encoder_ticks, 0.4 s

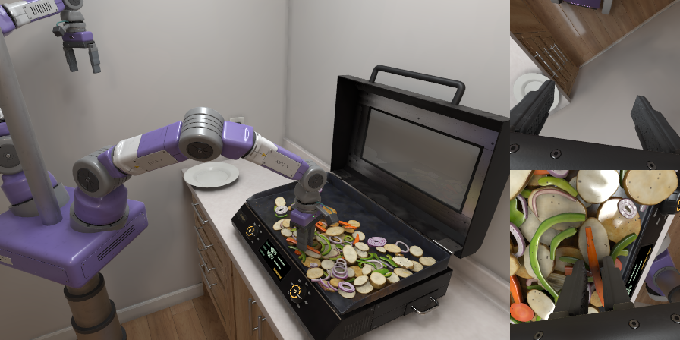R joints 90 41 34 73 -35 56 -120, 198 -688 150, 0 0 -100, -93 37 0, 21. L joints -37 9 -18 74 -17 104 16, 377 174 572, 0 0 -100, 0 100 0, 94. Torso joints 415. Camera -578 -831 780, 84 32 -45, 35 -94 -2
3077,2515,2431,2875,1645,2690,687,21,1626,2151,1842,2889,1859,3227,2230,94,415

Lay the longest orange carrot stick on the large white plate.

3077,2515,2431,2875,1645,2690,687,14,1626,2151,1842,2889,1859,3227,2230,94,415
